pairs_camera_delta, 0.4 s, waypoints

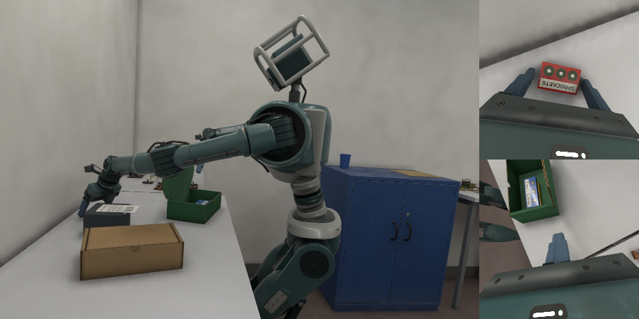R -192 51 1446, -17 83 -53, -98 -10 17, 0. L -529 184 1117, -51 79 34, 46 -9 89, 91. Base. Camera 379, 8 -99 -12

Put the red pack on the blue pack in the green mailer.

R: position x=+0 y=+0 z=+0 rotation rx=+0.0 ry=+0.0 rz=+0.1 grip=+1 | L: position x=-1 y=+0 z=+0 rotation rx=+0.0 ry=-0.1 rz=+0.1 grip=-4 | base forward=+0 left=+0 turn_left=+0.0
